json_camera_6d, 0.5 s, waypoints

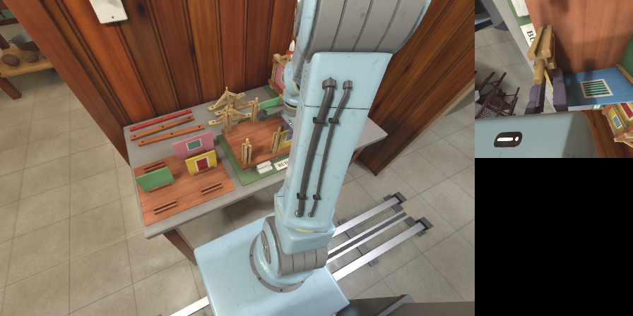R 159 -86 670, 0 59 81, -41 -74 53, 13. Base. Camera 611, 0 -58 -81
{"arm": {"position": [0.159, -0.086, 0.670], "rotation": [-0.910, 0.336, -0.243, -0.415, -0.737, 0.533], "gripper": 0.013}, "base": [0.000, 0.000, 0.000]}

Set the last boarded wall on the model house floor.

{"arm": {"position": [0.123, -0.123, 0.601], "rotation": [-0.909, 0.338, -0.243, -0.416, -0.738, 0.531], "gripper": 0.013}, "base": [0.000, 0.000, 0.000]}
